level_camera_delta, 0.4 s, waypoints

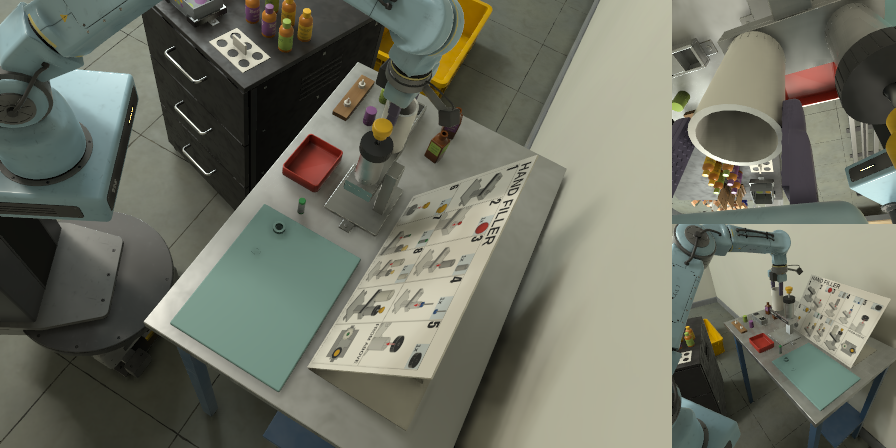R 189 652 595, 0 100 1, -57 1 -82, 62. Base. Camera 1689, 12 86 50, 99 -14 0

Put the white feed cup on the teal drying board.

R517500496500423500481 B500500500
